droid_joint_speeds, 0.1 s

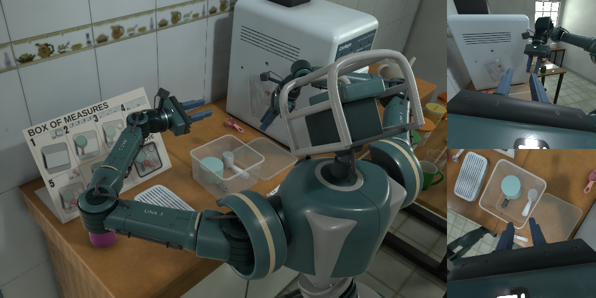R joints 111 51 -93 110 -76 73 8, 466 -142 237, 26 34 -91, 78 -62 -1, 32. L joints 88 50 -84 91 -5 47 -100, 507 60 323, 2 -100 1, -96 -2 -27, 35. Torso joints 329. Base. Camera -406 597 956, 67 -45 -59, -52 -85 6

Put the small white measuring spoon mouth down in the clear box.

[-0.12, 0.17, 0.15, 0.01, 0.30, 0.12, -0.89, 0.71, 0.00, 0.00, 0.00, 0.00, 0.00, 0.00, 0.00, 0.68, 0.000, 0.000, 0.000, 0.00]
